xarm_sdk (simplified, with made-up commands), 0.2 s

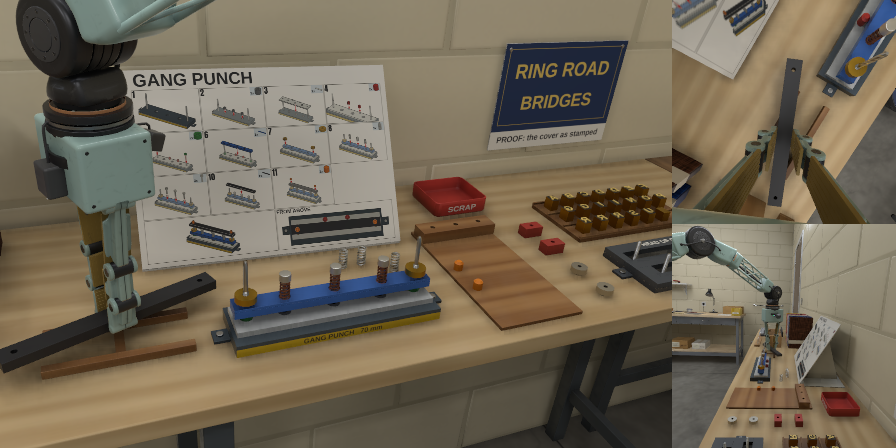R 832 654 51, 0 0 -100, -93 -37 0, 27. Camera 142 645 533, 81 -33 -48, -35 -94 6
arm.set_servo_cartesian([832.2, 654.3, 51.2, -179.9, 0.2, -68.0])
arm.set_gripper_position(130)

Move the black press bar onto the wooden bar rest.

arm.set_servo_cartesian([832.3, 654.3, 39.2, -179.8, 0.2, -68.0])
arm.set_gripper_position(233)
